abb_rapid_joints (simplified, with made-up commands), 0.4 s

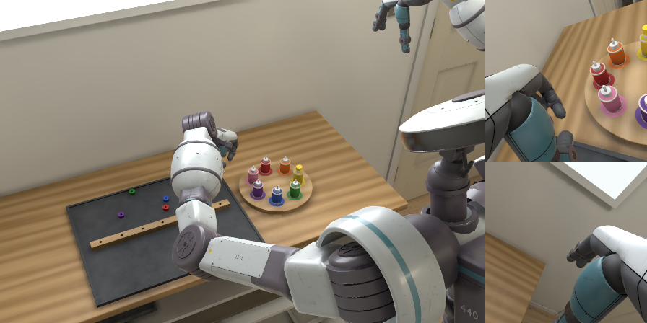R joints 103 63 -46 106 -112 99 -140, 695 -400 531, 0 0 -100, 99 -14 0, 119, tips 21 -14 152, 30 130 154, 6 130 155. L joints 75 19 -44 65 64 -68 -30, 885 49 87, -1 -1 -100, -55 83 0, 11, tips 24 -36 133, 26 -81 135, 9 -54 93. Torso joints 494. Camera -356 694 1272, 66 -38 -64, -49 -87 1
T_ROB_R: MoveAbsJ [102.8,63.1,-46.5,106.1,-111.7,99.3,-139.7], v10, fine, tool0;
T_ROB_R: g_MoveTo 119.0;
T_ROB_R: Set_thumb [21.3,-13.6,151.9];
T_ROB_R: Set_index [29.9,129.6,153.6];
T_ROB_R: Set_middle [5.8,130.3,154.5];
T_ROB_L: MoveAbsJ [75.5,19.0,-44.4,65.5,64.1,-68.2,-29.7], v10, fine, tool0;
T_ROB_L: g_MoveTo 11.2;
T_ROB_L: Set_thumb [23.6,-35.8,133.3];
T_ROB_L: Set_index [25.9,-80.6,135.0];
T_ROB_L: Set_middle [8.8,-54.2,92.9];
Set_torso [494.2];

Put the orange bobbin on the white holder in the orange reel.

T_ROB_R: MoveAbsJ [102.8,63.1,-46.5,106.1,-111.6,99.3,-139.7], v10, fine, tool0;
T_ROB_R: Set_thumb [21.2,-13.5,151.9];
T_ROB_L: MoveAbsJ [77.8,17.1,-42.6,50.1,69.7,-67.1,-47.7], v200, fine, tool0;
T_ROB_L: Set_thumb [23.7,-35.9,133.3];
T_ROB_L: Set_index [25.8,-80.6,134.9];
T_ROB_L: Set_middle [8.0,-54.3,92.7];
